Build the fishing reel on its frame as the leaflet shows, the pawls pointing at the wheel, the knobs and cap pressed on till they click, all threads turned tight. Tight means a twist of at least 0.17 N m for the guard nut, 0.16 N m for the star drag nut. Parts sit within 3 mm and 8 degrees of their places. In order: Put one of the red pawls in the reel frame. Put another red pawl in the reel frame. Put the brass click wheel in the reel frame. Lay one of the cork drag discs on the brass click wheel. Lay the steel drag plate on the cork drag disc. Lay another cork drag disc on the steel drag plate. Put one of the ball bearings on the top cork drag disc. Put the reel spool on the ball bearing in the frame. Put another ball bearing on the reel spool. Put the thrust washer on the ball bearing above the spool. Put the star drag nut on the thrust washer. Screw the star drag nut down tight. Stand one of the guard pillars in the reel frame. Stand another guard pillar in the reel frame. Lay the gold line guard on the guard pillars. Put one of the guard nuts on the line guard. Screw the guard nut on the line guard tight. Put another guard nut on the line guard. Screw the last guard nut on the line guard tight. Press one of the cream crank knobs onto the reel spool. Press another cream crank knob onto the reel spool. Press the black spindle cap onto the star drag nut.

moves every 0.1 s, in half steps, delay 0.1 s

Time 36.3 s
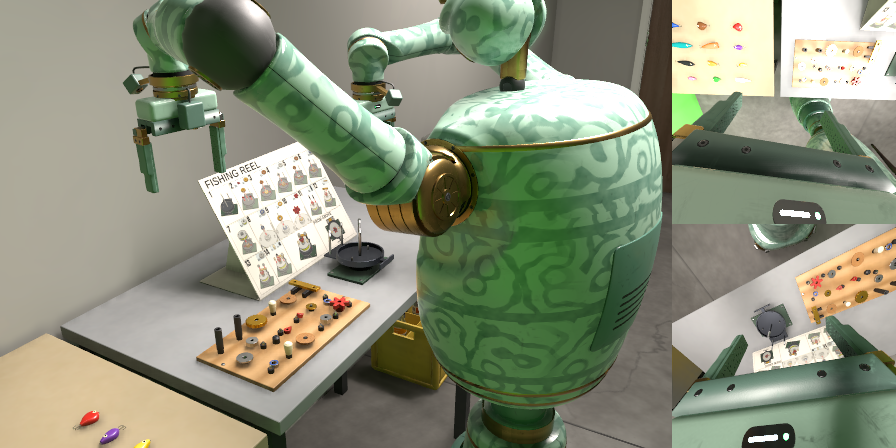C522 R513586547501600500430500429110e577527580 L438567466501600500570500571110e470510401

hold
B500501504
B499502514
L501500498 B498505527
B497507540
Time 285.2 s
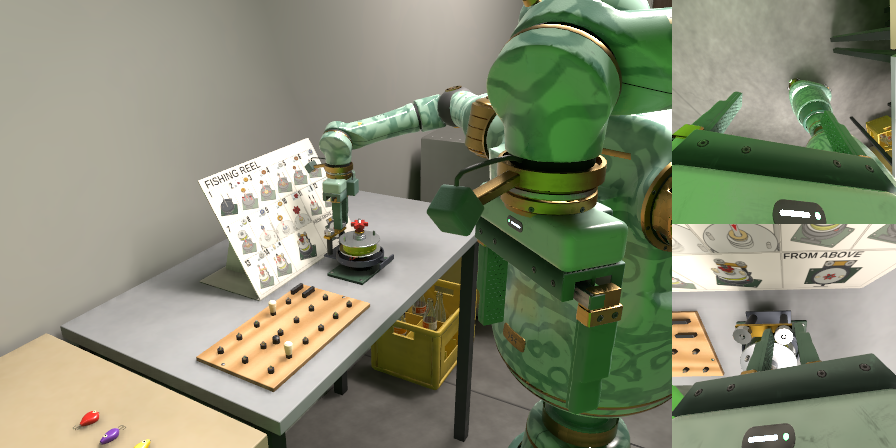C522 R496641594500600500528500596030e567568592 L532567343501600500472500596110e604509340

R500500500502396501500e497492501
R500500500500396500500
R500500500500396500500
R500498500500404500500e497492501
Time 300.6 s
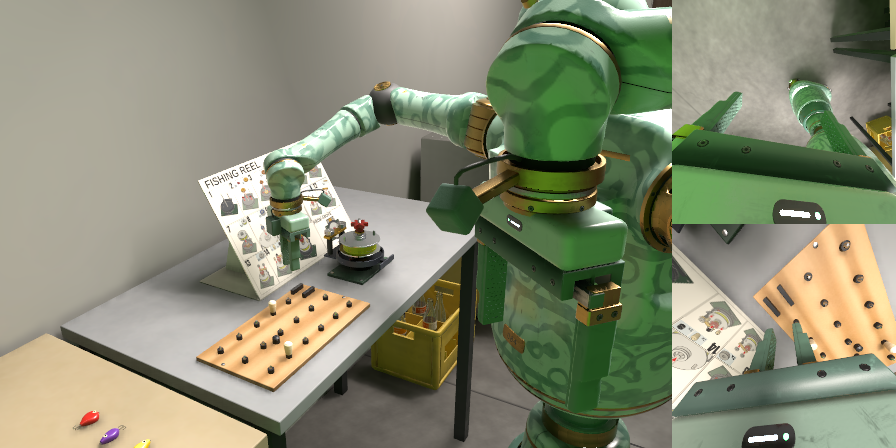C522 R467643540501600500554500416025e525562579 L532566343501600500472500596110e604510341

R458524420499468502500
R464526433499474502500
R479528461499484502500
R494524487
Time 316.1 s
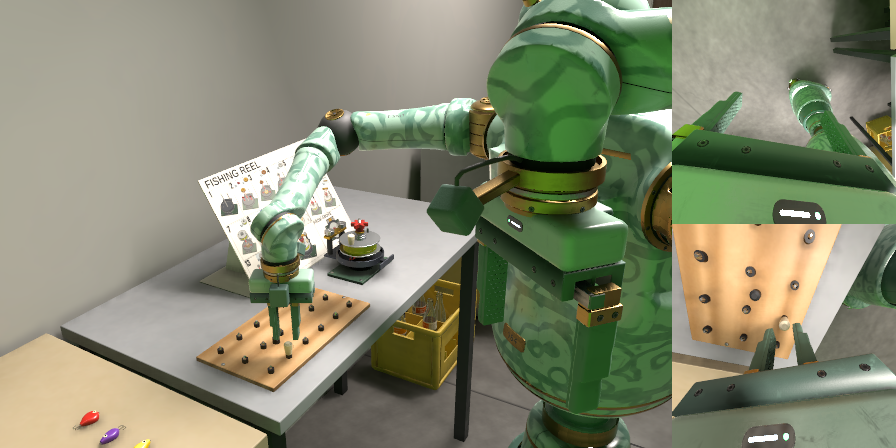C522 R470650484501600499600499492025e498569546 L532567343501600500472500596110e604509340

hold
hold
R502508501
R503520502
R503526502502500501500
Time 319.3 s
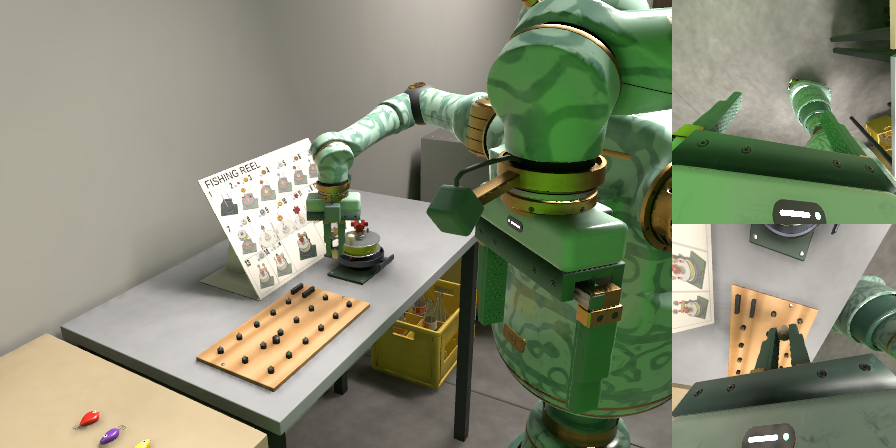C522 R494633542499600499600500493015e545565589 L532567343501600500472500596110e604509340

R542472603e606520515
R543474602
R543474602
R542474603503498499500
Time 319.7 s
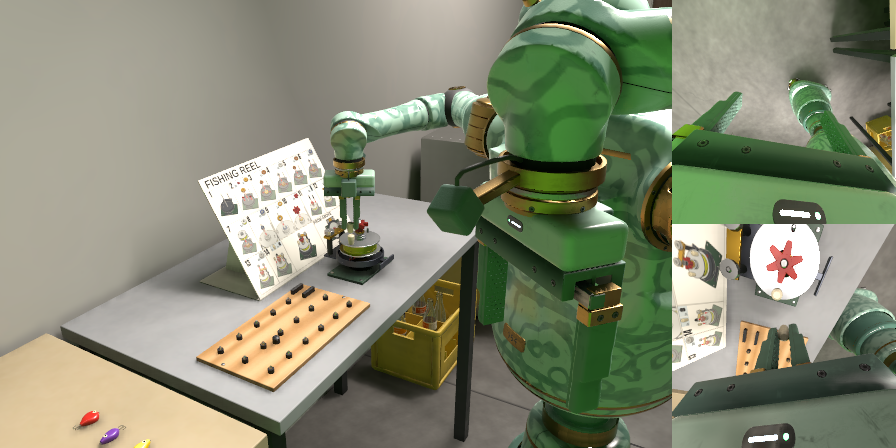C522 R503628563499600499600501493015e567568592 L532567343501600500472500596110e604509340

R542478603e570496493
R542486601
R531520575
R518554544
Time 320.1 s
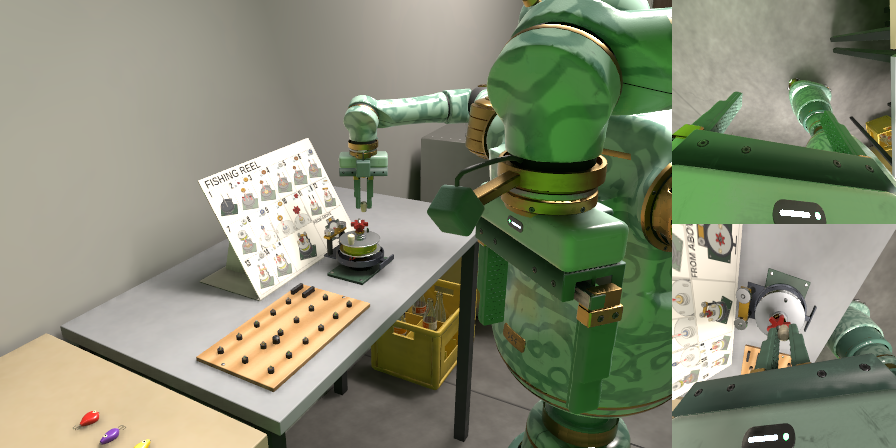C522 R511624583499600500600501494015e583567591 L532567343501600500472500596110e604509340

R506556520
R502538508
R502518501
hold
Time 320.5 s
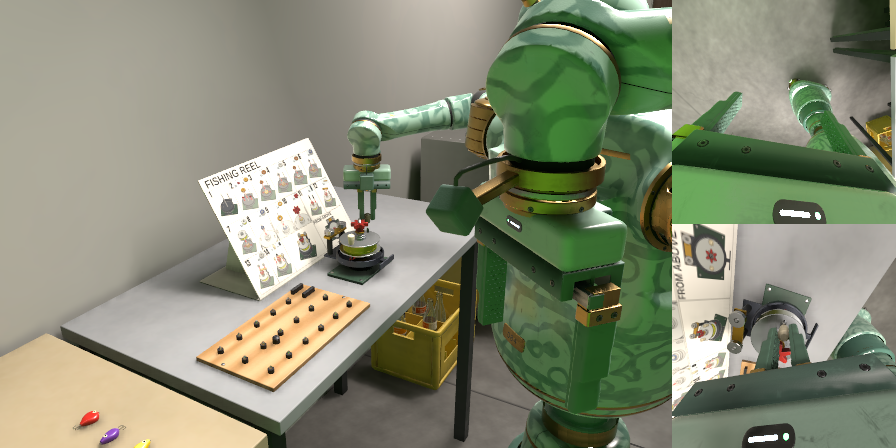C522 R513634587500600500600500494015e585569591 L532567343501600500472500596110e604509340

hold
hold
R500500500
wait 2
R500506500498500499500
R501514498e496512500
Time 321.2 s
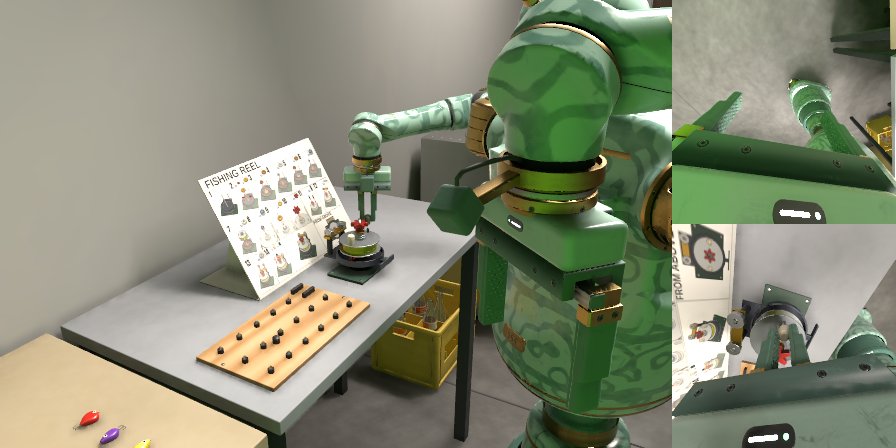C522 R513635587499600500600501494015e585569591 L532567343501600500472500596110e604509340

R501516498
R500512500
R500508500
R500506500
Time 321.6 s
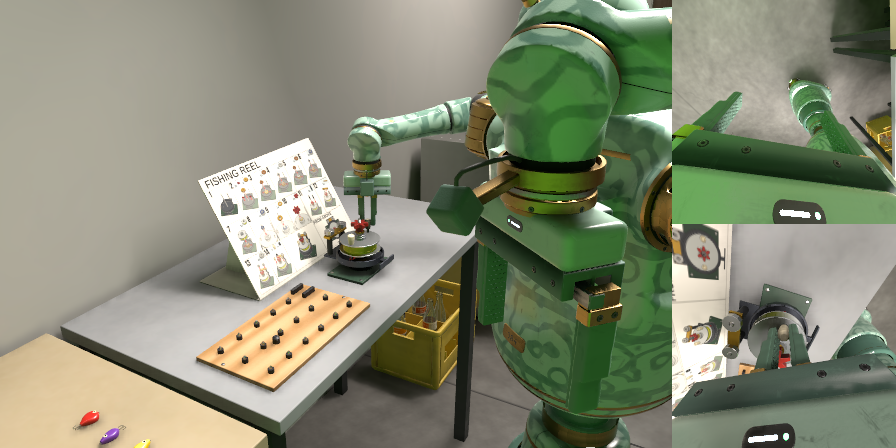C522 R513638587500600500600500494015e585571591 L532567343501600500472500596110e604509340

R500504500
hold
hold
R501504498
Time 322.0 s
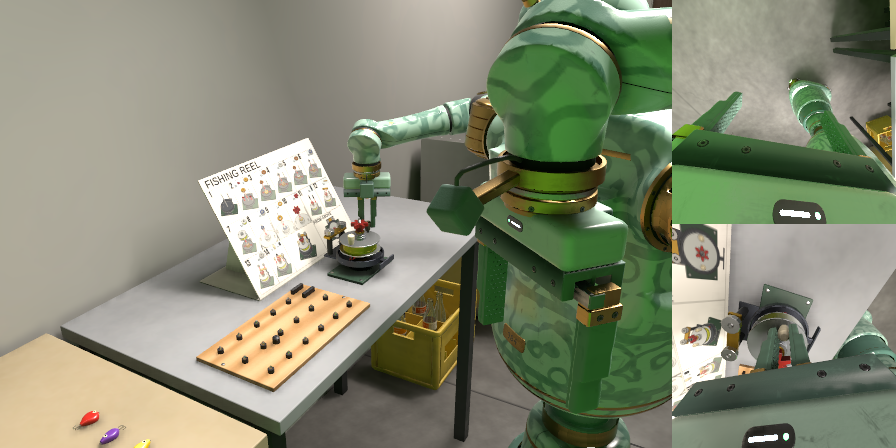C522 R513639587500600500600500494015e584571591 L532567343501600500472500596110e604509340

R501508498
R500508500
R500506500500500500510
R500502500500500500509
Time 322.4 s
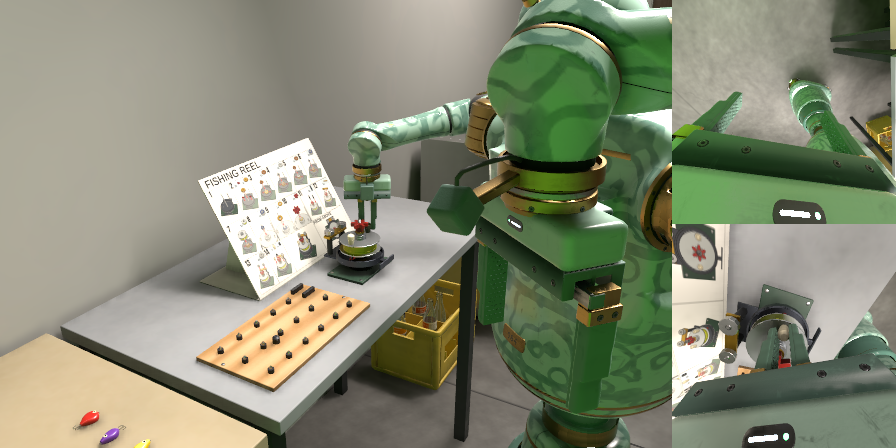C522 R513640587500600500600500494015e584571591 L532567343501600500472500596110e604509340

hold
hold
R502498501
R502488501
R501478498
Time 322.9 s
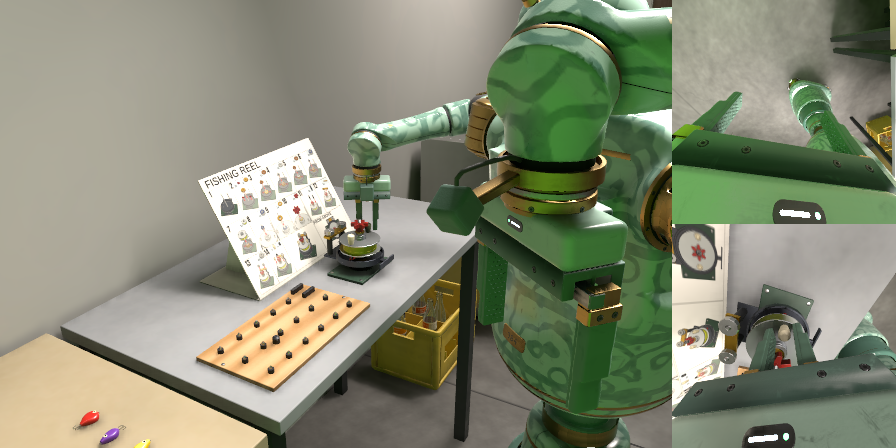C522 R513640587500600500600500494024e584571591 L532567343501600500472500596110e604509340

R501476498
R500480500
R500488500
R500494500
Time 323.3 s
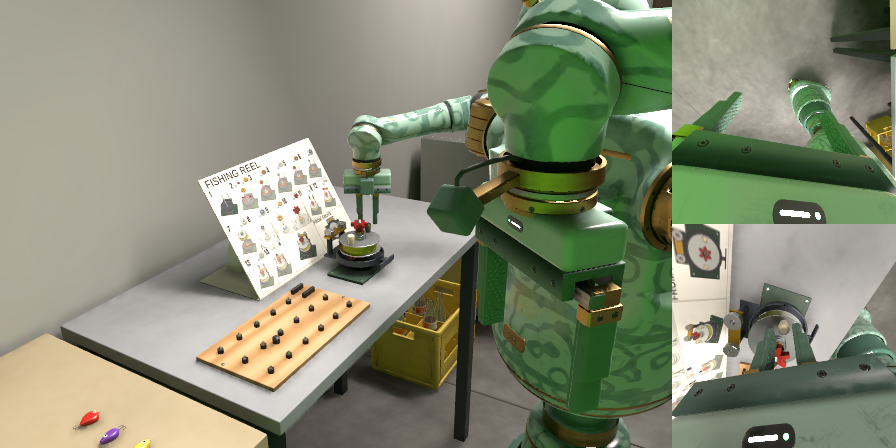C522 R513636587500600500600500494024e585569591 L532567343501600500472500596110e604509340

hold
R502500501500500500476
hold
hold
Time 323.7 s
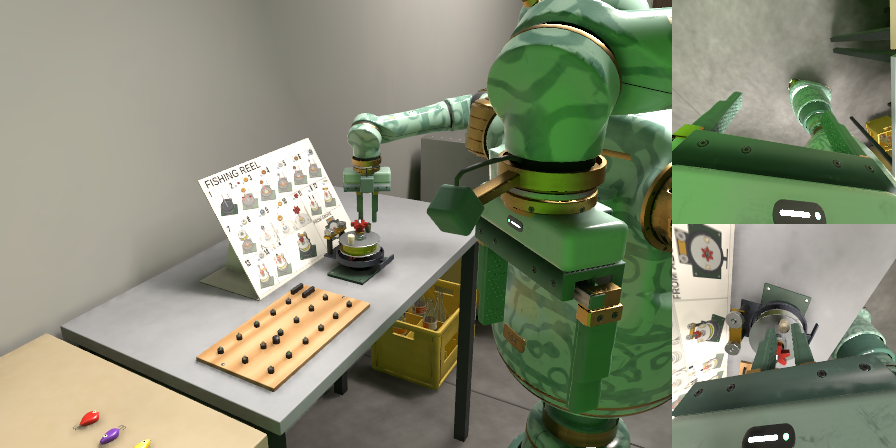C522 R513635587500600500600500494006e585569591 L532567343501600500472500596110e604509340

hold
R500500500
R500506500
R502514501
R501520503
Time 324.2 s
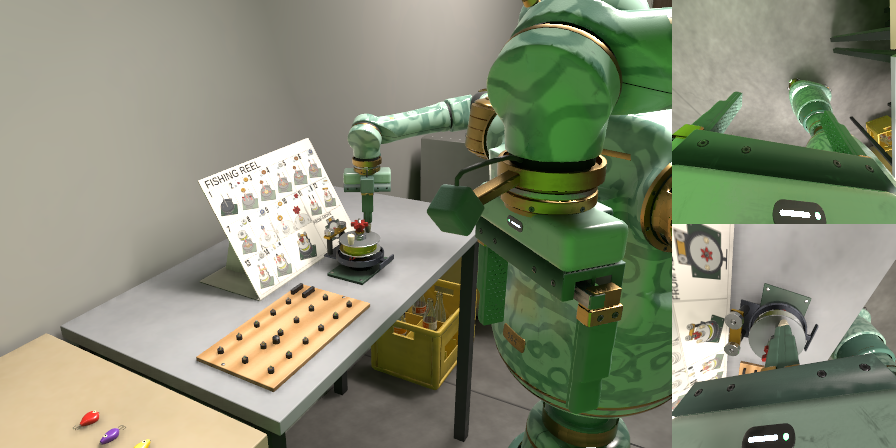C522 R513636587500600500600500494000e585569591 L532567343501600500472500596110e604509340

R502522501
R502530501
R500534500e497516501
hold
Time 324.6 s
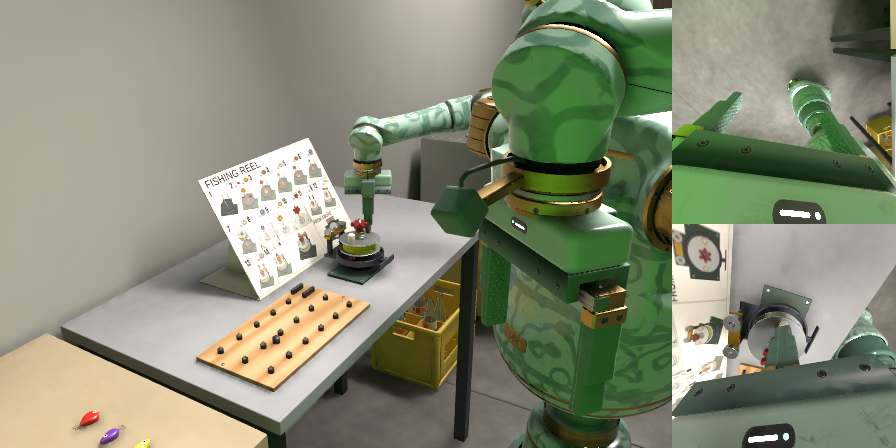C522 R513637587499600500600501494000e585570591 L533567343500600501472500596110e604509340

R500532500
R500522500
R500510500
R498500499
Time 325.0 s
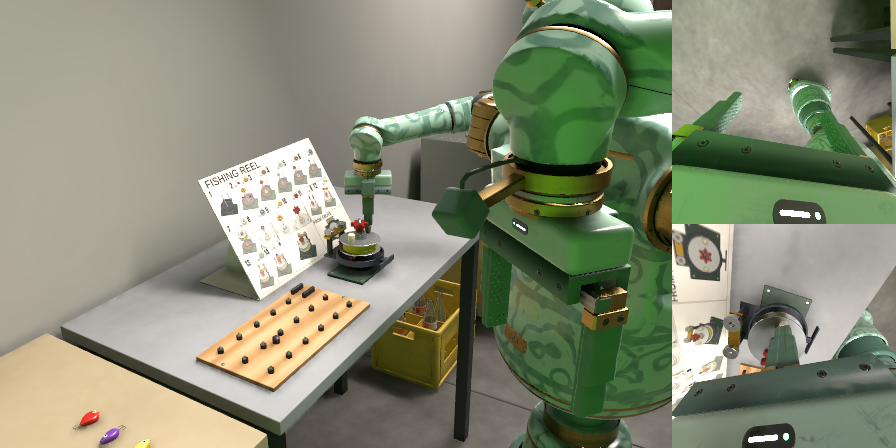C522 R513637587499600501600501494000e585570591 L533567343501600501472500596110e604510340

R499492497498500499524
R499490497
hold
hold
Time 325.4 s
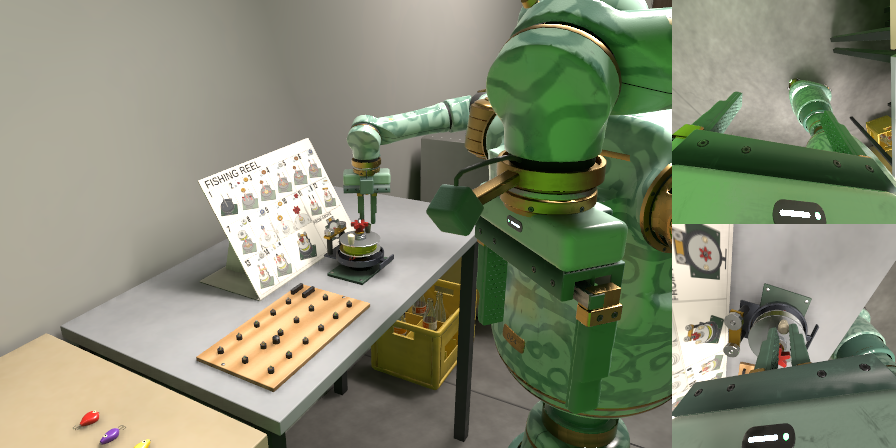C522 R513636587500600500600499494024e584570591 L532567343501600500472500596110e604510341

R500502500
R500506500
R500512500
R500514500
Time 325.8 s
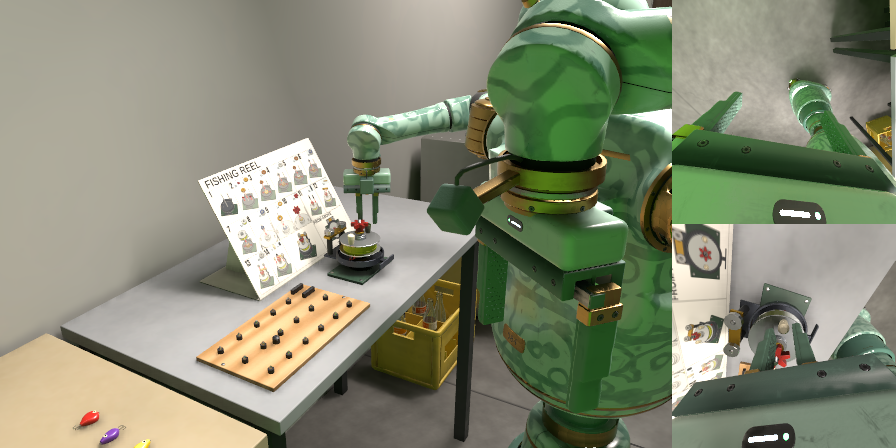C522 R513637587500600500600500494024e584570591 L532566343501600500472500596110e604509341

R500512500
R500506500
hold
hold
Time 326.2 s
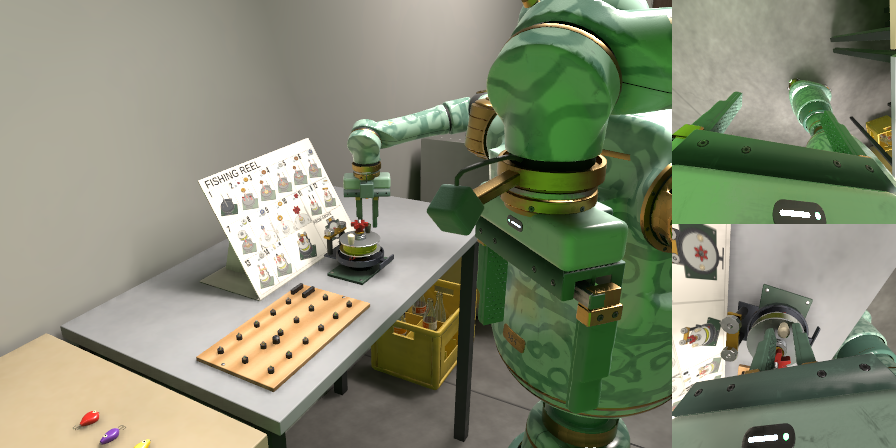C522 R513639587500600500600500494024e584570591 L532566343501600500472500596110e604509341

R500500500500500500476
hold
hold
hold
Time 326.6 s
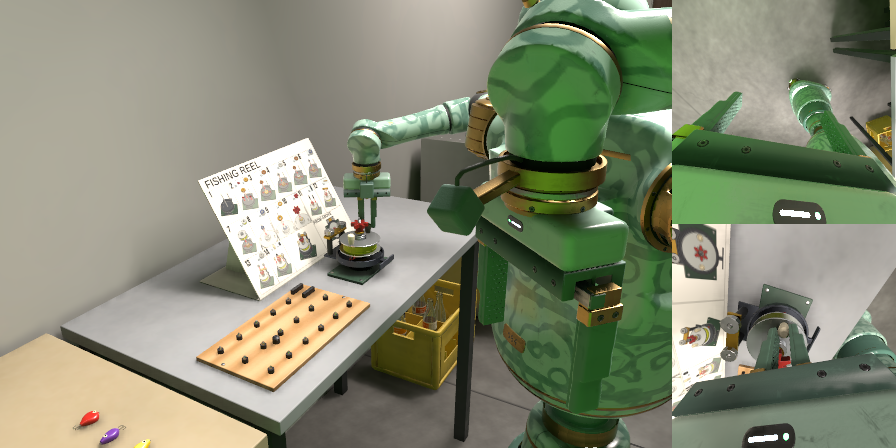C522 R513639587501600500600499494015e584570591 L532567343501600500472500596110e604509341

hold
hold
R500496500
R500494500
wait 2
R500496500499500502510
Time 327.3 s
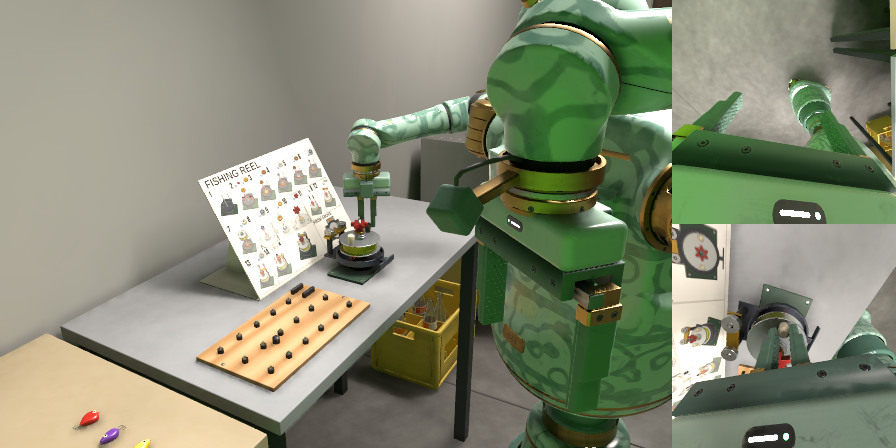C522 R513639587501600500600499494015e584570591 L532567343501600500472500596110e604509341

R500496500499500502507
R503498499500500500500
hold
hold
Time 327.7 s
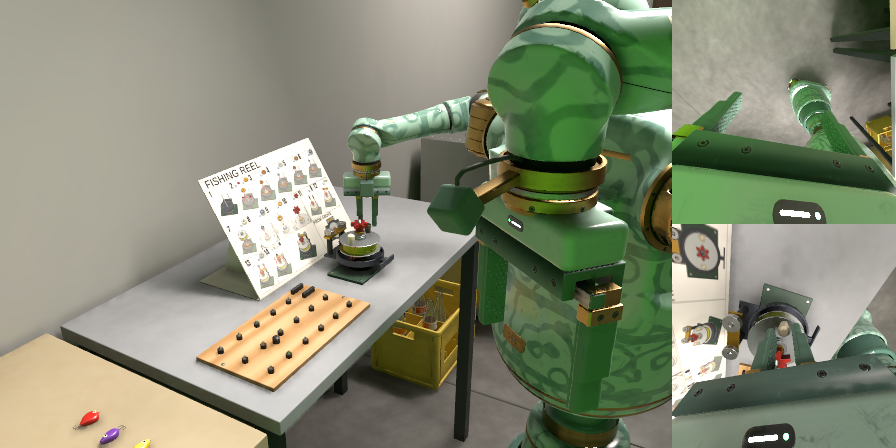C522 R513638587500600499600500494022e584570591 L532566343501600500472500596110e604509341

R500500500
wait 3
R500480500
R499460497e507494500
R493440484e494490501
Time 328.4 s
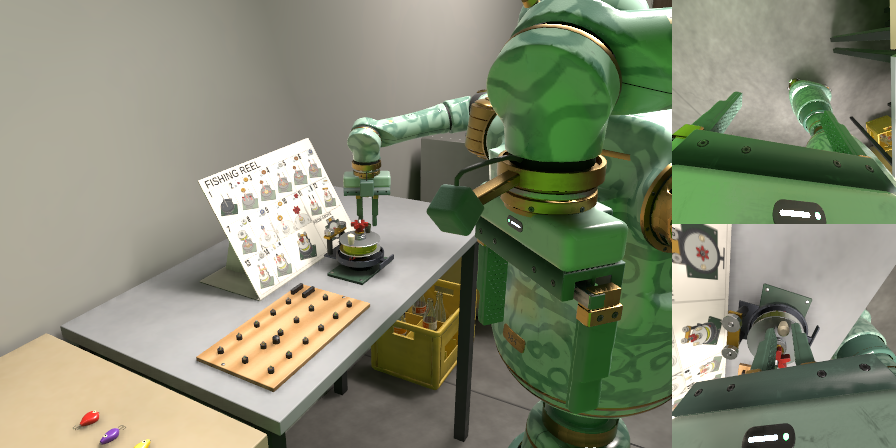C522 R513637587500600499600500494022e584569591 L532567343501600500472500596110e604509340

R482434468500502500500e483488504
R467462440500504500500
R454502418500506500500
R449524410500506500500
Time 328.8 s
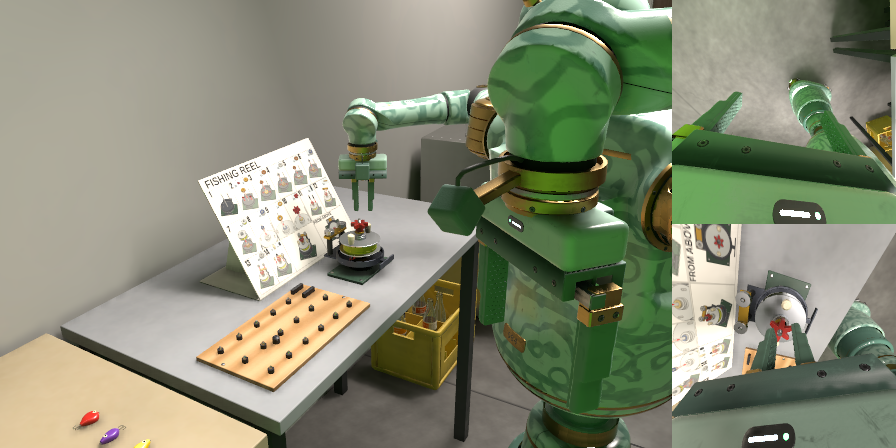C522 R509626580500600500600500493022e581568591 L533567343501600500472500596110e604509340

R449530410498506499500
R450530409498506499500
R449530408500504500500
R449530408500504500500
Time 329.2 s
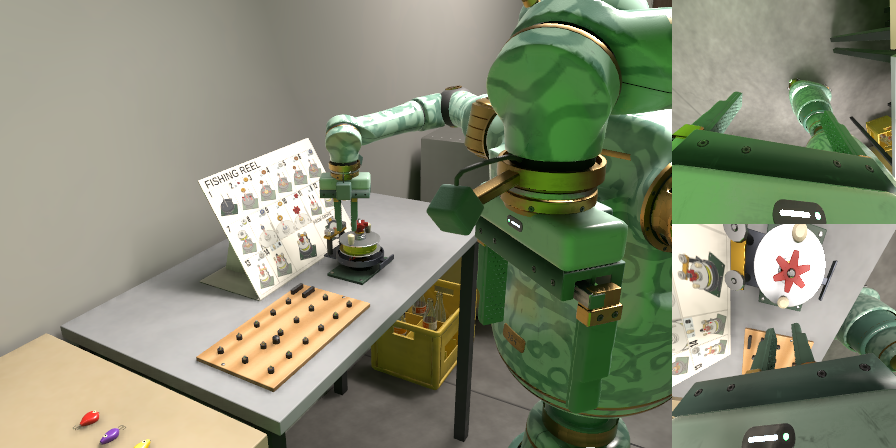C522 R499632561501600500599499488022e563568592 L532566343501600500472500596110e604509340

R449530408499506502500
R450530409499506502500
R449530410497506501500
R448530409498506499500e395482450
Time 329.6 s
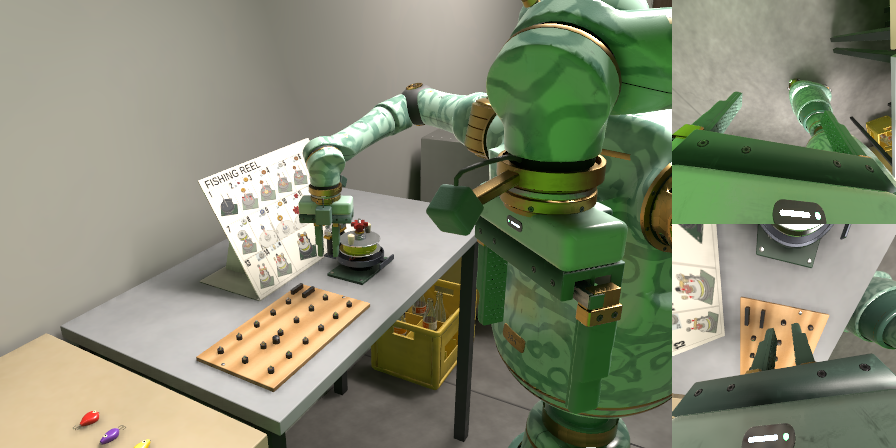C522 R488638541501600500599499485022e541564587 L532567343501600500472500596110e604509340

R449530408500506500500e396488436
R448528409499506502500e407490434
R450530409499506502500e412500425
R449530410499506502500e420510420
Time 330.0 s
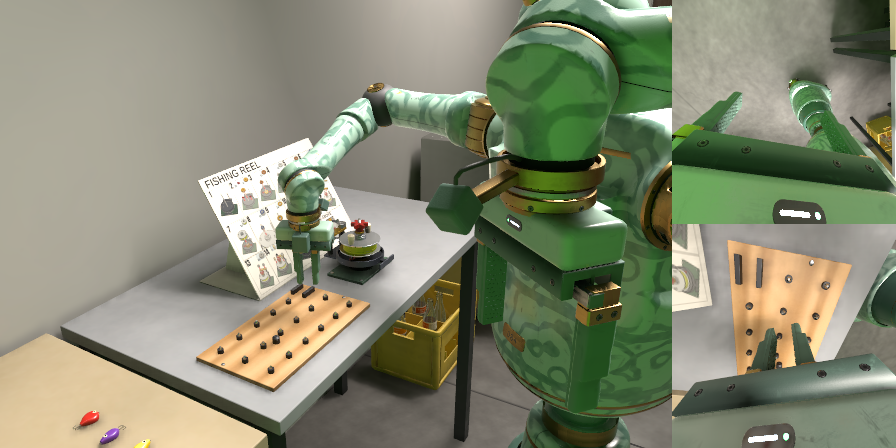C522 R477644522501600500598499480022e519562575 L532566343501600500472500596110e604509340

R450530409e431518420
R453528415499504502500e442520422
R459524426499506502500
R470520449
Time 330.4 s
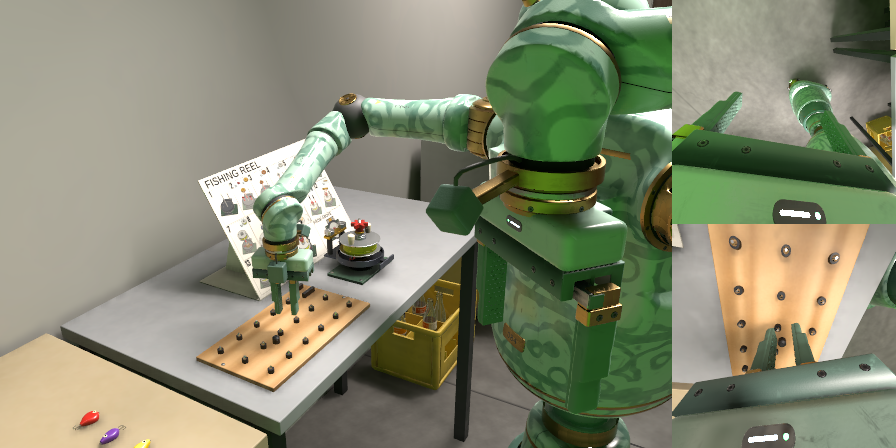C522 R467651504501600500597499477022e504564558 L532567343501600500472500596110e604509340

R483516473
R493508489
hold
hold
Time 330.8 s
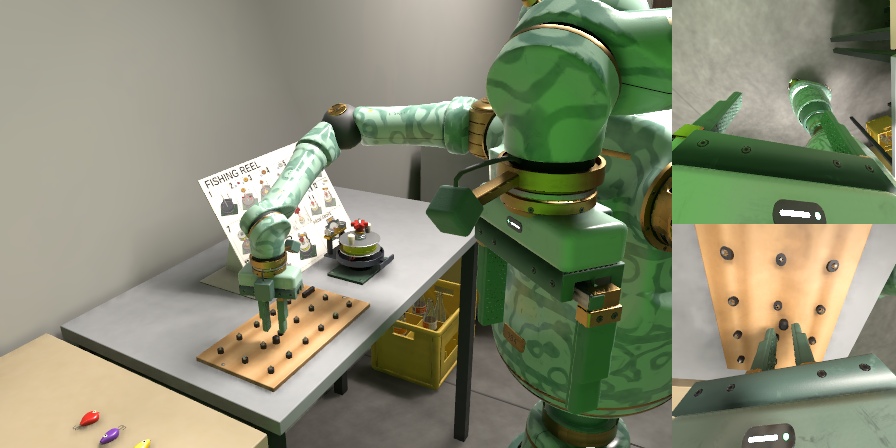C522 R463654496501600500597499475022e500567550 L532567343501600500472500596110e604509340

hold
hold
R501508503
R501518503
R500526500
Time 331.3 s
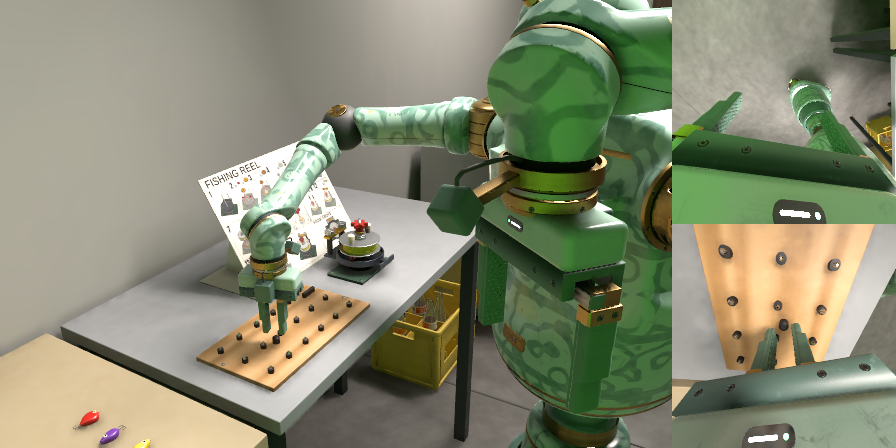C522 R463655496501600500597499475022e500568550 L532567343501600500472500596110e604509340

R500526500
R500520500
R500512500
hold
